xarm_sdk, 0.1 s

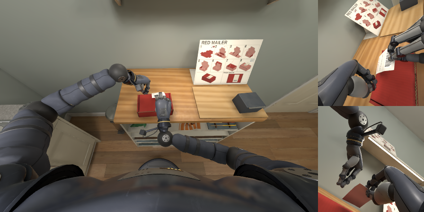R 475 2 1035, 92 7 -38, 38 3 93, 0, tips 15 40 124, 23 50 125, 5 52 124, -10 43 56, -22 42 50. L 532 81 1010, 0 0 -100, -72 69 0, 0, tips 15 -42 124, 23 -50 125, 6 -50 125, -10 -41 60, -22 -41 54. Base. Head 0 57. Camera 120 0 1496, 54 0 -84, 0 -100 0
right.set_servo_cartesian([475.2, 1.8, 1035.3, 112.3, 0.1, 94.1])
right.set_gripper_position(0)
right.move_thumb(14.6, 40.1, 123.6)
right.move_index(23.3, 50.3, 124.8)
right.move_middle(5.4, 51.6, 124.4)
right.move_ring(-9.8, 43.0, 55.6)
right.move_little(-21.9, 41.8, 50.5)
left.set_servo_cartesian([531.6, 80.9, 1010.3, 179.9, 0.0, -134.0])
left.set_gripper_position(0)
left.move_thumb(15.0, -41.6, 123.7)
left.move_index(23.4, -50.1, 125.4)
left.move_middle(5.7, -49.7, 124.8)
left.move_ring(-9.9, -41.3, 60.1)
left.move_little(-21.7, -40.7, 54.3)
base.move(0.0, 0.0, 0.0)
head.move(-0.1, 57.2)

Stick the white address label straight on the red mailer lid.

right.set_servo_cartesian([475.3, 5.9, 1023.1, 112.3, 0.1, 94.1])
right.move_thumb(16.1, 50.6, 119.8)
right.move_index(21.3, 42.8, 121.5)
right.move_middle(5.2, 45.2, 120.9)
right.move_ring(-9.9, 43.3, 55.6)
right.move_little(-21.2, 41.0, 51.2)
left.set_servo_cartesian([531.7, 80.7, 1010.2, 179.9, 0.0, -134.0])
left.move_thumb(15.0, -45.4, 122.6)
left.move_index(23.4, -48.7, 125.2)
left.move_middle(5.6, -48.1, 124.0)
left.move_ring(-10.0, -41.3, 59.5)
left.move_little(-21.4, -40.6, 54.5)
base.move(-0.1, 0.0, 0.0)
